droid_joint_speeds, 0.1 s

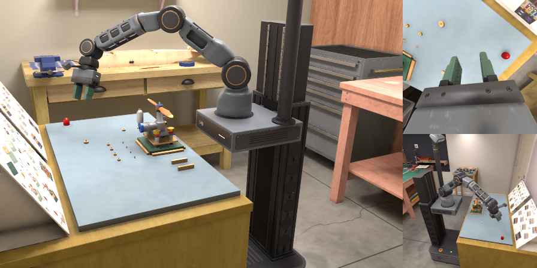R joints 30 46 72 28 58 94, 607 -227 156, 31 29 -91, 67 -74 -1, 40. Torso joints 532. Base. Camera 852 1285 550, -42 -84 -34, -90 44 2

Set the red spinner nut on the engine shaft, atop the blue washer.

[0.13, 0.60, -0.95, -0.15, 0.02, 0.80, 0.58, 0.000, 0.000, 0.000, 0.00]
